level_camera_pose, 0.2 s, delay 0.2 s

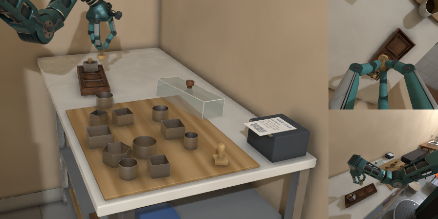R -223 390 1452, 1 100 0, -91 1 -41, 13, tips 0 -15 152, 12 7 152, -13 8 152. Camera 541, 1 40 91, 100 -2 0
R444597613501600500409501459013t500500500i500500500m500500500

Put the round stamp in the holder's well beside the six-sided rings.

R435610617500600500411500454000t500506498i492496496m509496496
